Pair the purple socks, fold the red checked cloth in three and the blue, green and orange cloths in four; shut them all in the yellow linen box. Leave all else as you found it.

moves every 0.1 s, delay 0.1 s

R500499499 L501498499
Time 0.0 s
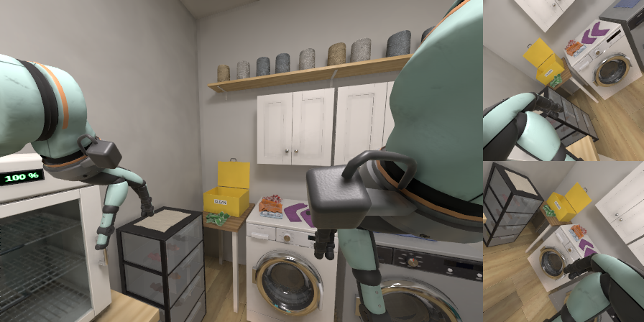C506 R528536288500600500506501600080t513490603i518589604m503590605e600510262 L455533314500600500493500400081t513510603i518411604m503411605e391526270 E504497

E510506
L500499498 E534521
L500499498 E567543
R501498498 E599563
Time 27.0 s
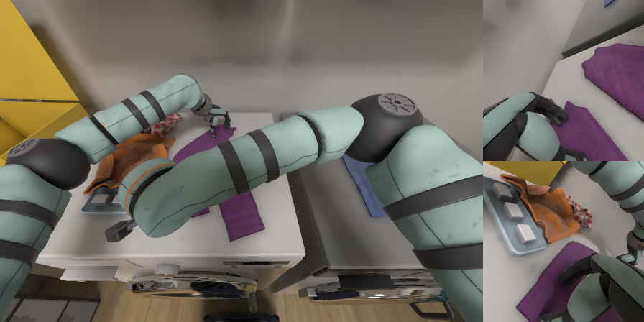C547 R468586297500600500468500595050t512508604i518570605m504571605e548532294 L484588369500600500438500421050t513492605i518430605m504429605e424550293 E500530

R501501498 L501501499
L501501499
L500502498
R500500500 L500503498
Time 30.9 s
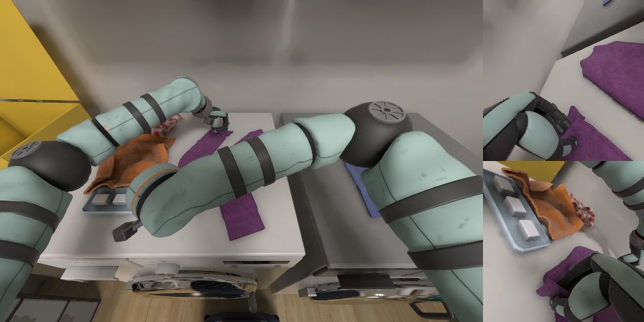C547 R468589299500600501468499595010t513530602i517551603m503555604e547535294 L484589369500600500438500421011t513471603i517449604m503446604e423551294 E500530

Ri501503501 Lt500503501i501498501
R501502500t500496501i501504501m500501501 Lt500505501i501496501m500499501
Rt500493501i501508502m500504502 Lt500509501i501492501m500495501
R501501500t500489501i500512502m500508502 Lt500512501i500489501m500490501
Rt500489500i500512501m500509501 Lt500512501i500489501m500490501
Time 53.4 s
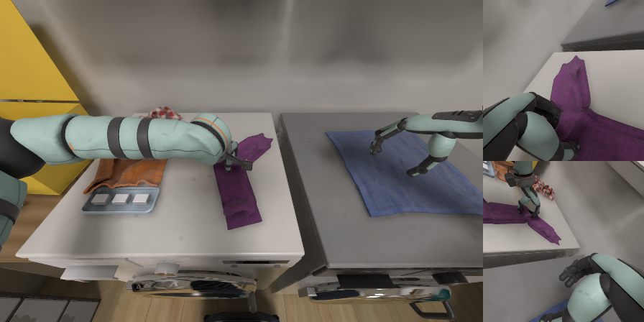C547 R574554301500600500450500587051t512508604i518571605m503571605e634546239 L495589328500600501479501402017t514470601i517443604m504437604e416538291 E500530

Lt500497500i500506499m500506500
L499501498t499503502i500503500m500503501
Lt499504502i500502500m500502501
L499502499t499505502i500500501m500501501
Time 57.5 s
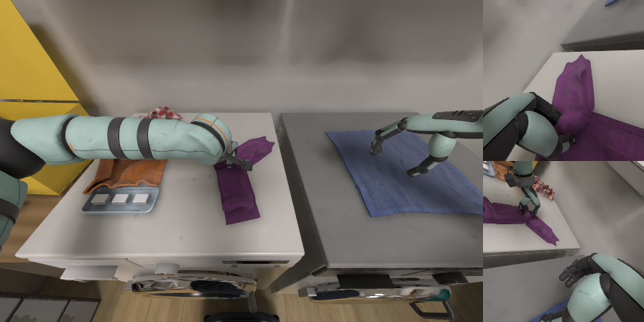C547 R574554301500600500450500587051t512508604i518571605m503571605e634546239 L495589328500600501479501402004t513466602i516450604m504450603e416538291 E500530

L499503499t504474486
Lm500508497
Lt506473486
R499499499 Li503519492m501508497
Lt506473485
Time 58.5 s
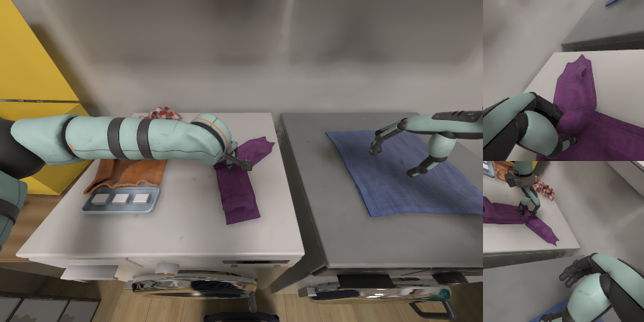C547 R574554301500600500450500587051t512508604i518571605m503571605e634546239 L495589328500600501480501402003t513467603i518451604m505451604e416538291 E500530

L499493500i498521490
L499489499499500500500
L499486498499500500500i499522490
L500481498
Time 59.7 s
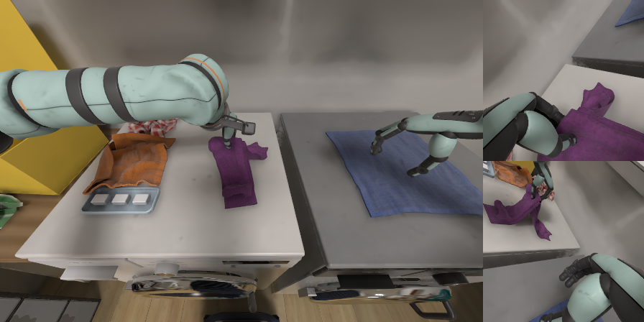C547 R574554301500600500450500587051t512508604i518571605m503571605e634546239 L495568328500600499479499402003t513467603i517451605m503452604e416526289 E500530

hold
hold
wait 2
L498499499
hold
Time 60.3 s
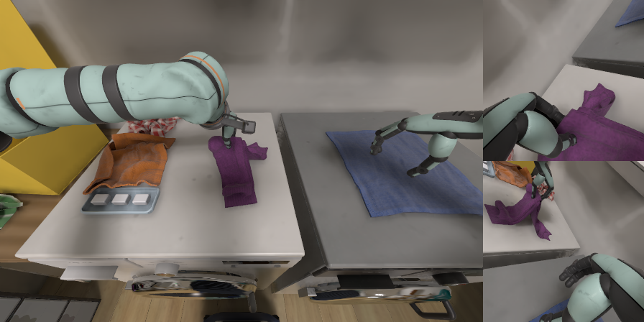C547 R574554301500600500450500587051t512508604i518571605m503571605e634546239 L495568328500600499479499402003t513467603i517451605m503452604e416525289 E500530

hold
L497485497
L495472496
L494466495500500500500
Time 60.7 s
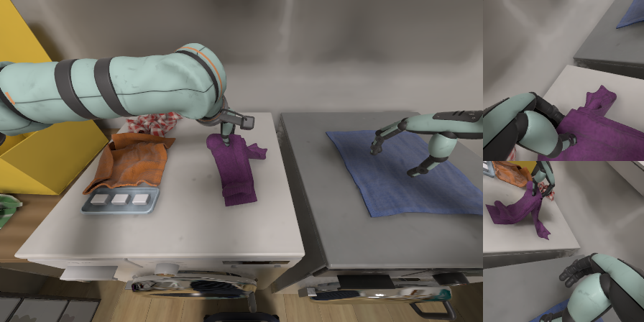C548 R574554301500600500450500587051t512508604i518571605m503571605e634546239 L494564328500600499479499402003t513467603i517451605m503452604e416524288 E500530

L494466495
L495467495
L493468496
L489471496
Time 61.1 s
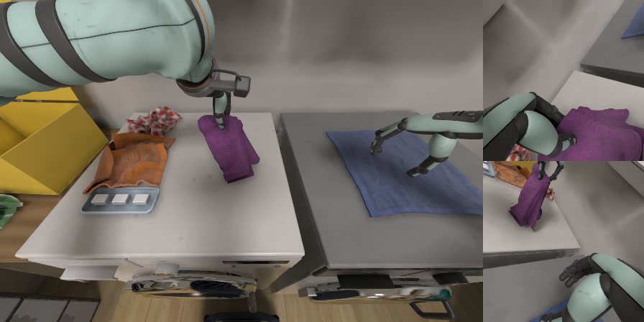C547 R574554301500600500450500587051t512508604i518571605m503571605e634546239 L492550326500600499479499402003t513467603i517451605m503452604e415517285 E500530

L485474496
L482476496
L481477496
L482476496
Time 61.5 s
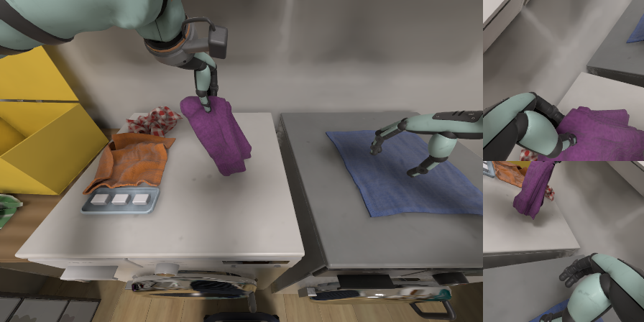C547 R574554301500600500450500587051t512508604i518571605m503571605e634546239 L485539325500600499479499402003t513467603i517451605m503452604e411512281 E500530

L483476496
L483476496
L484478497
L489486498
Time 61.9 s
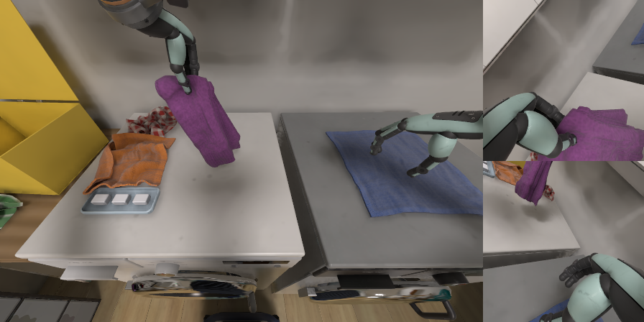C547 R574554301500600500450500587051t512508604i518571605m503571605e634546239 L478529324500600499479499402003t513467603i517451605m503452604e407508276 E500530

hold
L499498499
hold
hold
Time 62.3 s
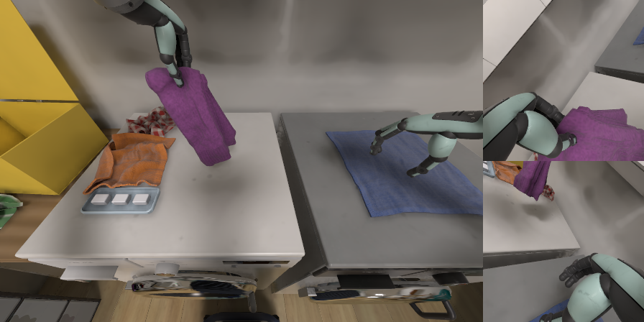C547 R574554301500600500450500587051t512508604i518571605m503571605e634546239 L476527324500600499479499402003t513467603i517451605m503452604e406507275 E500530

hold
hold
hold
hold
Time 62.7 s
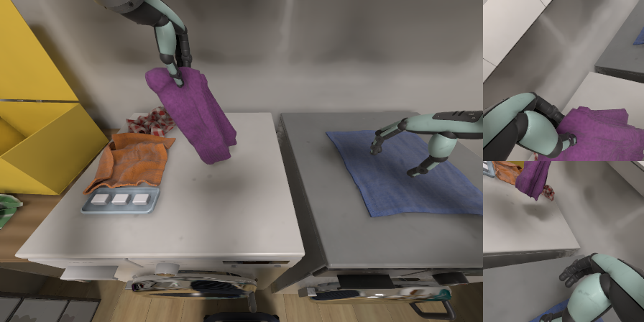C547 R574554301500600500450500587051t512508604i518571605m503571605e634546239 L476527324500600499479499402003t513467603i517451605m503452604e406507275 E500530

hold
hold
hold
hold
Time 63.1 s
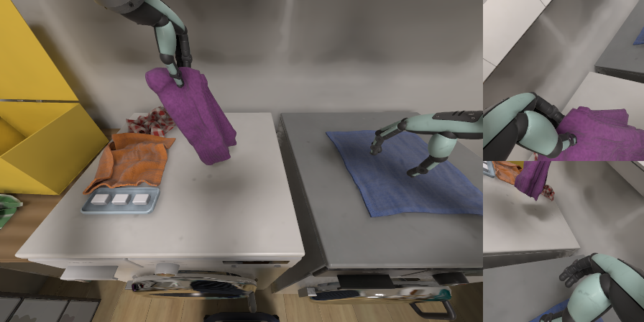C547 R574554301500600500450500587051t512508604i518571605m503571605e634546239 L476527324500600499479499402003t513467603i517451605m503452604e406507275 E500530

hold
hold
hold
hold
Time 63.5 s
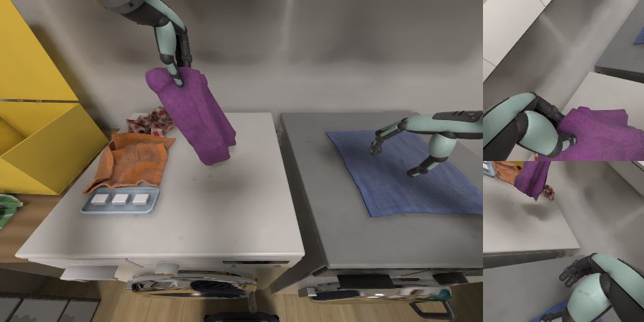C547 R574554301500600500450500587051t512508604i518571605m503571605e634546239 L476527324500600499479499402003t513467603i517451605m503452604e406507275 E500530

hold
hold
hold
hold
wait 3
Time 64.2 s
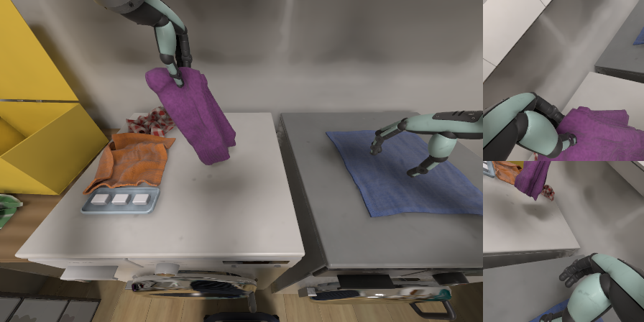C547 R574554301500600500450500587051t512508604i518571605m503571605e634546239 L476527324500600499479499402003t513467603i517451605m503452604e406507275 E500530

hold
L489494499500507500500
L479490499500513500500
L476489498500515500500
L476489498500516500500
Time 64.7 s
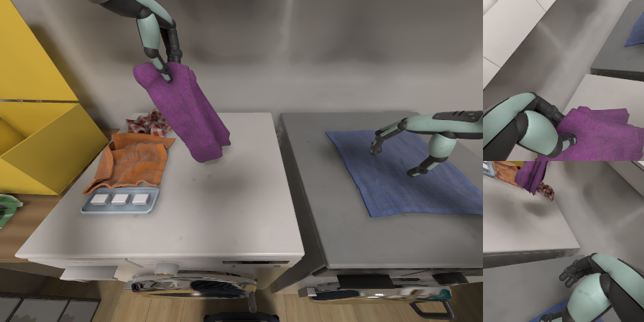C547 R574554301500600500450500587051t512508604i518571605m503571605e634546239 L471524324499600499467499406003t513467603i517451605m503452604e402509273 E500530

L477489499500516500500
L477489499500515500500m501509496
L477489499500515500500
L477489498500516500500
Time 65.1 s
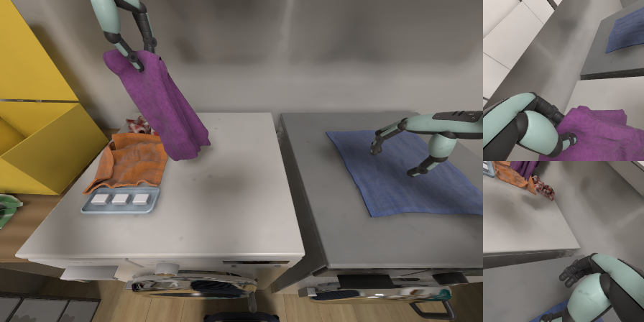C547 R574554301500600500450500587051t512508604i518571605m503571605e634546239 L461520324499600499445499416002t514467603i517451605m503453604e396513270 E500530

L477489498500516500500t504469483
L477489499500515500500
L478489499500515500500
L478489499500516500500
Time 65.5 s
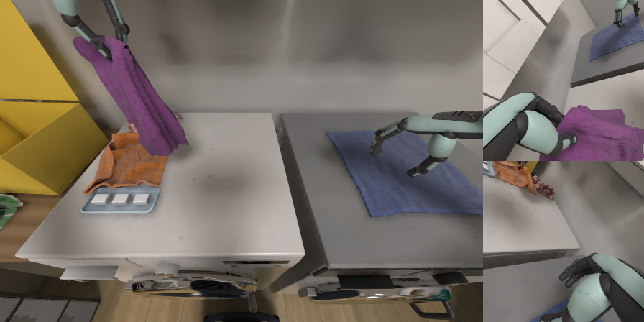C547 R574554301500600500450500587051t512508604i518571605m503571605e634546239 L451516324500600500427500432002t514466604i517451605m503453604e393516268 E500530

L477489499500516500500i500523489m501510496
L478490498500514500500m501510495
L487493498500508500500
Lt503469482
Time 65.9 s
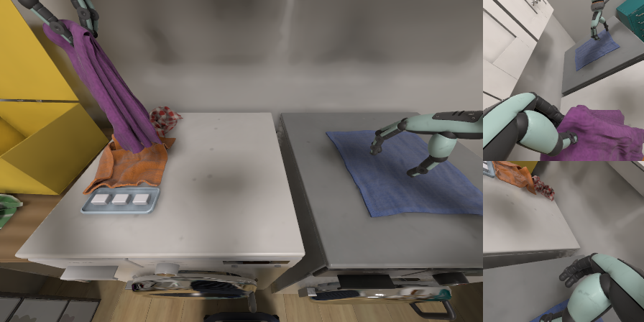C547 R574554301500600500450500587051t512508604i518571605m503571605e634546239 L442512324500600500414500449002t515466604i516451605m504453604e392516268 E500530

L500498499
hold
hold
B500501500
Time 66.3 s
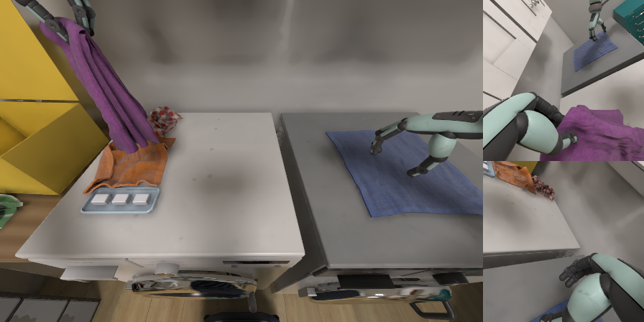C547 R574554301500600500450500587051t512508604i518571605m503571605e634546239 L441511324500600500413500450002t515466604i516451605m504453604e392516268 E500530

B500506500
B500514500
B500523500
B500532500
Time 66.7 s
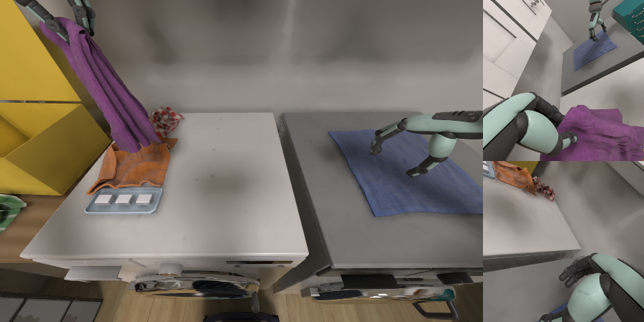C547 R573555301499600500450500587051t512508604i518571605m503571605e634546239 L441511324499600500413499450002t515466604i516451605m504453604e392516268 E500530

B500540501
B500547501
B500553500
B501559500
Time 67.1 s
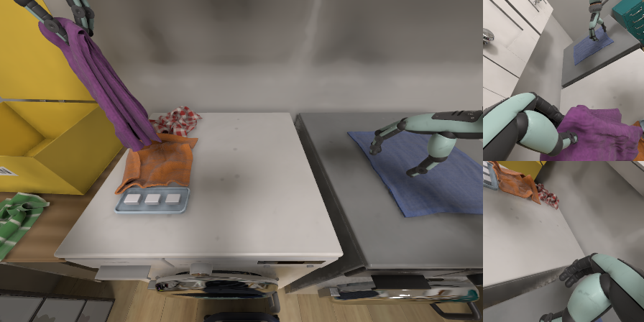C547 R574554301500600500450500587051t512508604i518571605m503571605e637546239 L441511324500600500413500450002t515466604i516451605m504453604e395516268 E500530

B501563501
B500566501
B500568501
B500568501
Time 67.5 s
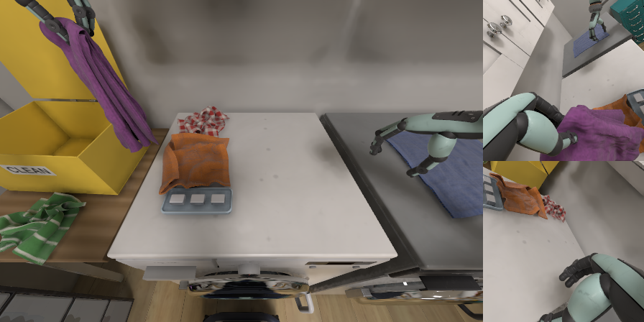C548 R574554301500600500450500587051t512508604i518571605m503571605e638546239 L441512324500600500413500450002t515466604i516451605m504453604e396516268 E500530

B500567501
B500566500
B501563500
B501559501
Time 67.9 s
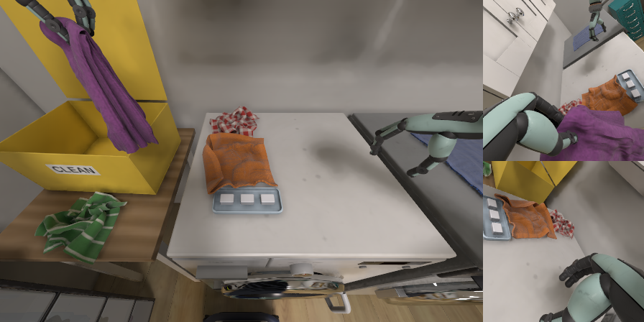C547 R574554301500600500450500587051t512508604i518571605m503571605e638546239 L441512324500600500413500450002t515466604i516451605m504453604e396516268 E500530

B500555501
B500548500
B500541500
B500533501
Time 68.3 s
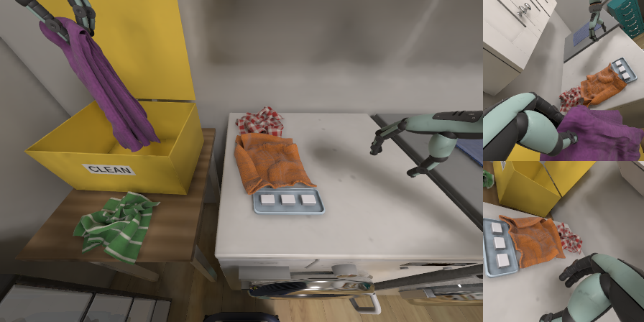C547 R574554301500600500450500587051t512508604i518571605m503571605e638546239 L441512324500600500413500450002t515466604i516451606m504453604e396516268 E500530

B500525500
B500516500
B500507500
hold
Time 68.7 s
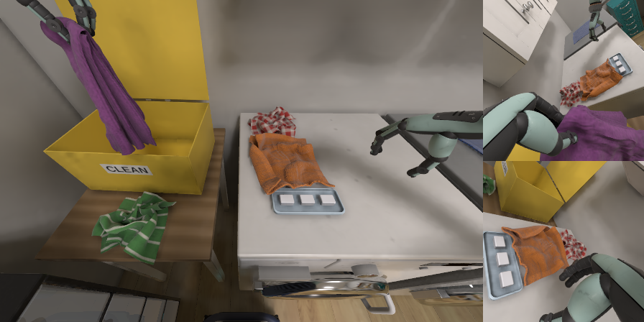C547 R574554301500600500450500587051t512508604i518571605m503571605e636546239 L442512324500600500413500450002t515466604i516451606m504453604e394516268 E500530

hold
hold
hold
hold
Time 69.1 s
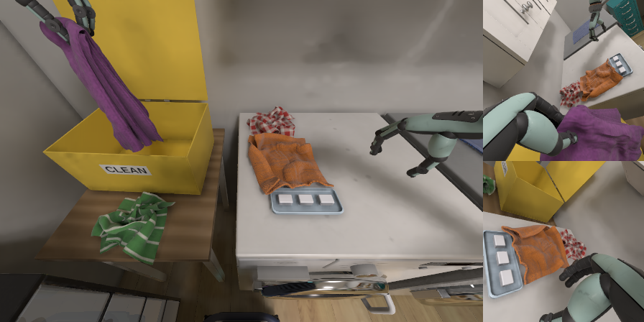C547 R574554301500600500450500587051t512508604i518571605m503571605e634546239 L441511324500600500413500450002t515466604i516451606m504453604e392516268 E500530

hold
hold
hold
hold
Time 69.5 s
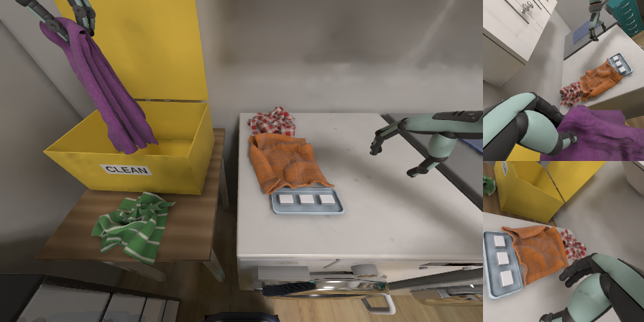C547 R574554301500600500450500587051t512508604i518571605m503571605e634546239 L441511324500600500413500450002t515466604i516451606m504453604e392516268 E500530

E511499
E536495
E567489
E591485
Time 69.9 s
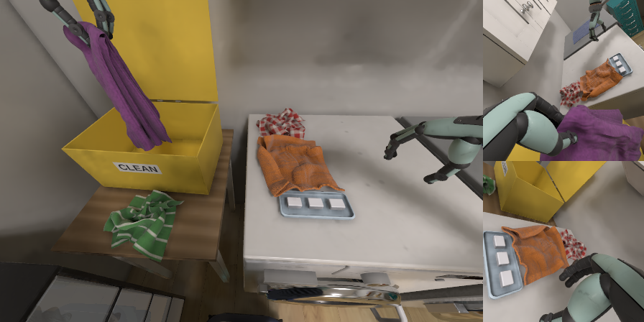C547 R580554295500600500457500590051t512508604i518571605m503571605e635547228 L449512328500600500410500457002t515466604i516451606m504453604e396516276 E505529

E597484
E582486
E552491
hold
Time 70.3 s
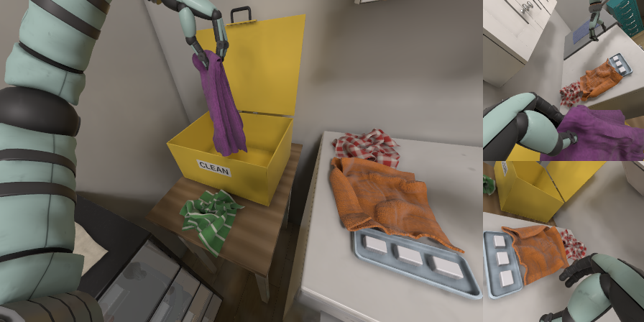C541 R599557261500600500493500600051t512508604i518571605m503571605e626549179 L490514340500600500400500493002t515466604i516451606m504453604e421518311 E527526

hold
hold
hold
hold
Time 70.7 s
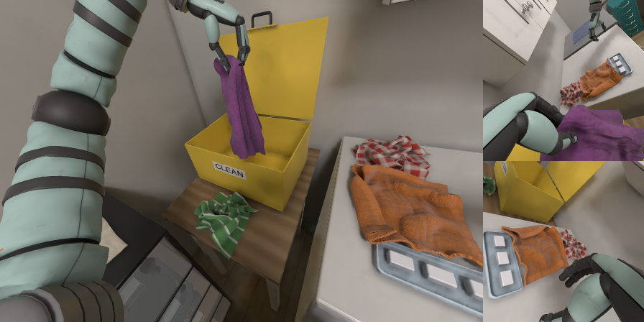C540 R601557256500600500498500600051t512508604i518571605m503571605e623549172 L496515340500600500400500498002t515466604i516451606m504453604e426519315 E530525

hold
hold
hold
hold
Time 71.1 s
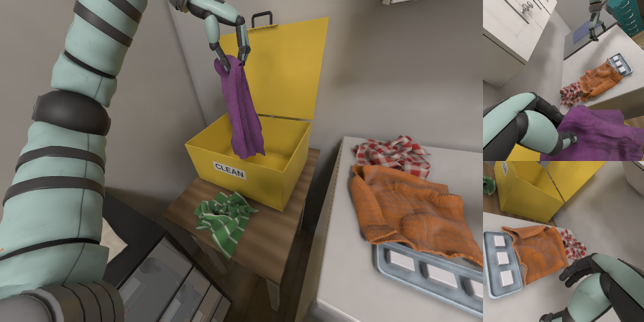C540 R601557256500600500498500600051t512508604i518571605m503571605e623549172 L496515340500600500400500498002t515466604i516451606m504453604e426519315 E530525

hold
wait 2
L503500511500497500500
L507501523500493500500
L509502527500492500500
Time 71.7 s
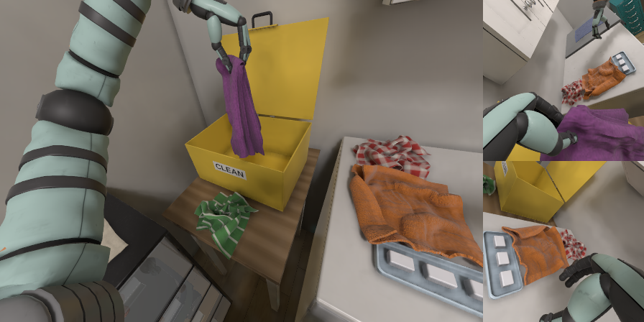C540 R601557256500600500498500600051t512508604i518571605m503571605e624549172 L497515344500600499400500495002t515466604i516451606m504453604e427519315 E530525

L509502527501492500500
L508501527501492500500
L508500527501492500500
L509501526501492500500
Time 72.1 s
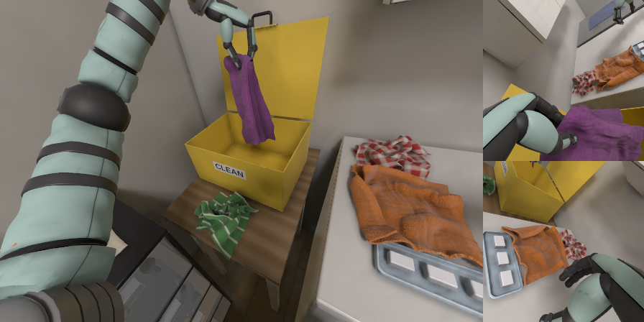C540 R601557256500600500498500600051t512508604i518571605m503571605e623549172 L501516356500600499401499483002t515466604i516451606m504453604e435518317 E530525

L509503526501492499500
L507508523501493499500
L505513520501494500500
L504515519501495500500
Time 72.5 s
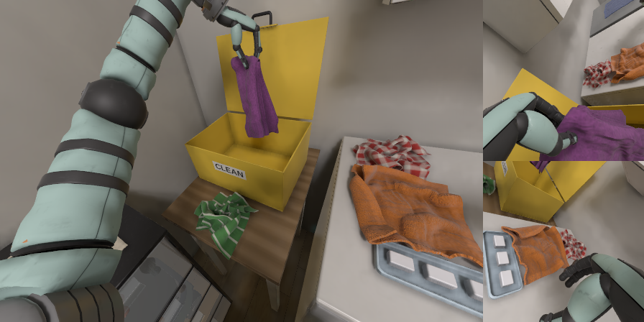C540 R601557256500600500498500600051t512508604i518571605m503571605e623549172 L505519367500600499404500473002t515466604i517451606m504453604e444518318 E530525

L504515518501495500500
L505515518500494500500
L505515518500494500500
L505516518501495500500
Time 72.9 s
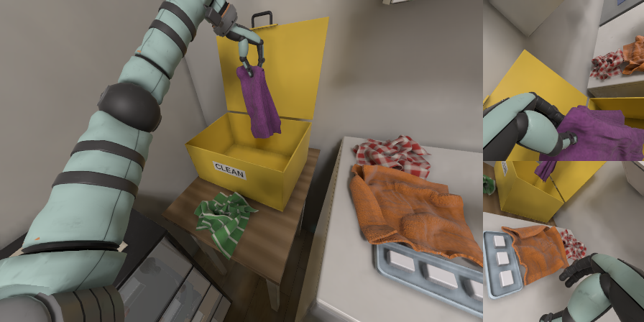C540 R601557256500600500498500600051t512508604i518571605m503571605e623549172 L507527376500600499406500465002t514466604i517451606m504453604e449521319 E530525

L505517516501495500500
L504521511500496501500
L502525506499498502500
L502528504499498503500
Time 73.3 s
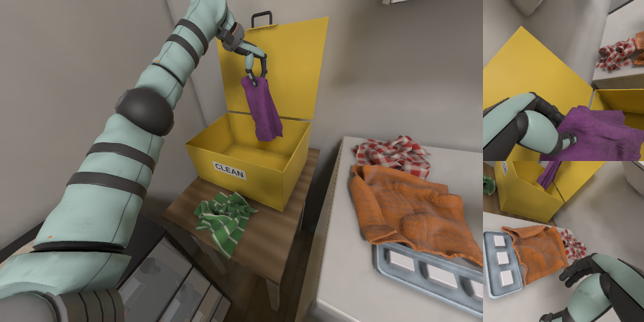C540 R601557256500600500498500600051t512508604i518571605m503571605e623549172 L510536382498600499409498459002t514466604i517451605m504453604e454524320 E530525

L502529503499498504500
L502529503499499504500
L502528503499499503500
L501526501499499501500
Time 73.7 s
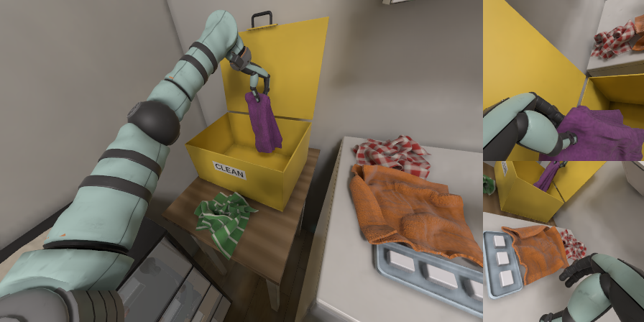C540 R601557256500600500498500600051t512508604i518571605m503571605e623549172 L511549385493600497410492457002t514467604i517451605m504453604e454530322 E530525

L499525499
L498524499e492513503
L498524498e492512502
L498525498
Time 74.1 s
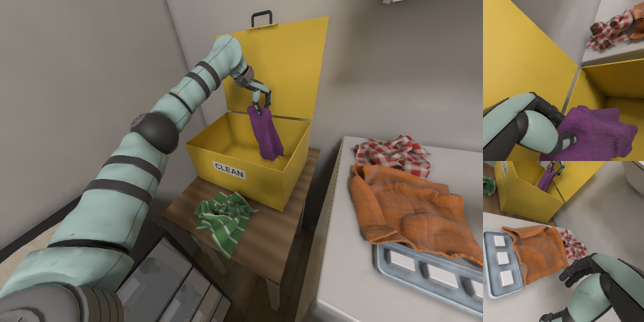C540 R601557256500600500498500600051t512508604i518571605m503571605e623549172 L511561385492600496410491457002t514467604i517451605m504453604e450536323 E530525

L499522498
L499513499
hold
hold
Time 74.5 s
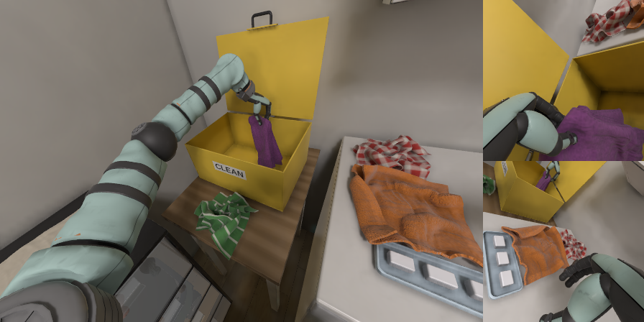C540 R601557256500600500498500600051t512508604i518571605m503571605e623549172 L511570385492600496410491457002t514467604i517451605m504453604e447541324 E530525

L499498498
hold
hold
hold
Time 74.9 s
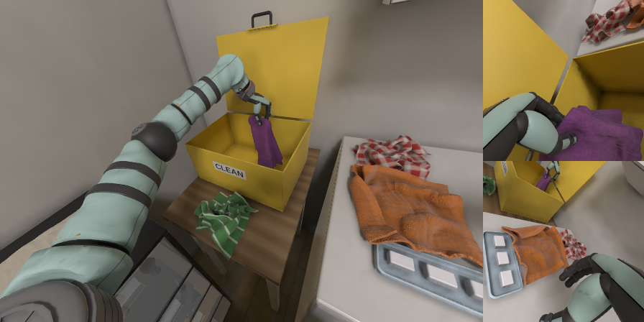C540 R601557256500600500498500600051t512508604i518571605m503571605e623549172 L511570385492600496410492457002t514467604i517451605m504453604e447541324 E530525

hold
hold
hold
hold
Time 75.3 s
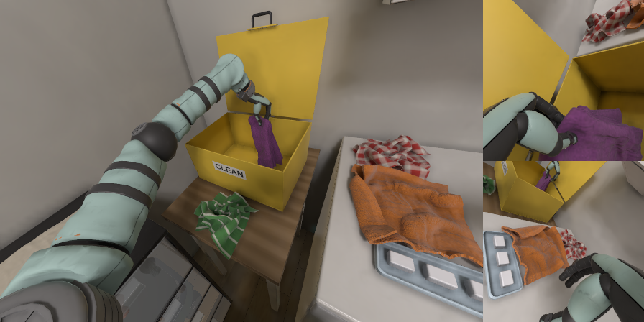C540 R601557256500600500498500600051t512508604i518571605m503571605e623549172 L511570385492600496410492457002t514467604i517451605m504453604e447541324 E530525

hold
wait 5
Le503490500
Le502483499
Le502481498
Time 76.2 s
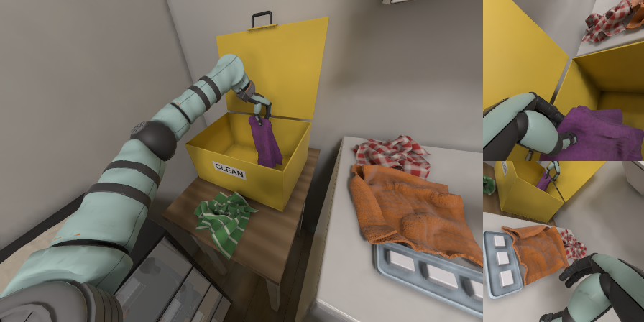C540 R601557256500600500498500600051t512508604i518571605m503571605e623549172 L511570385492600496410491457002t514467604i517451605m504453604e447540324 E530525

Le504482498
Le505484497
L499498499e507484497
Le509484497
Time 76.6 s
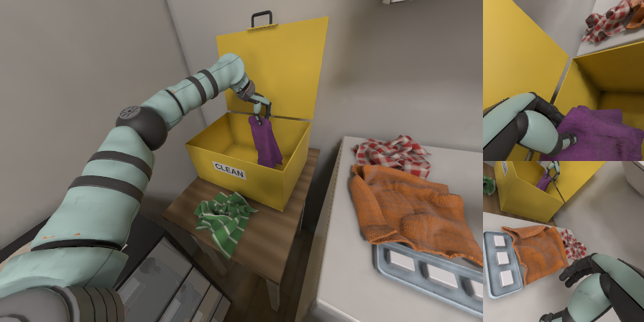C540 R601557256500600500498500600051t512508604i518571605m503571605e623549172 L511570385492600496410491457002t514467604i517451605m504453604e446531322 E530525

Le509485496
Le511486497
Le510489497
hold
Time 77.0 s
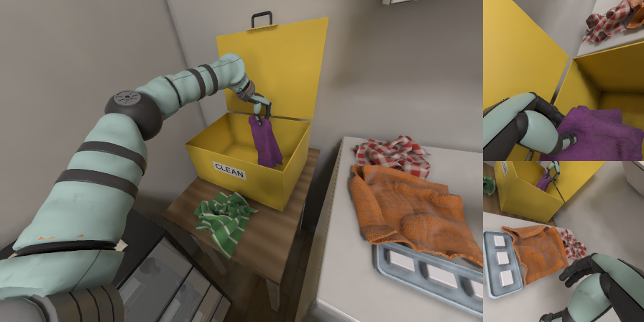C540 R601557256500600500498500600051t512508604i518571605m503571605e623549172 L511570385492600496410492457002t514467604i517451605m504453604e448523320 E530525

hold
hold
hold
L496506499
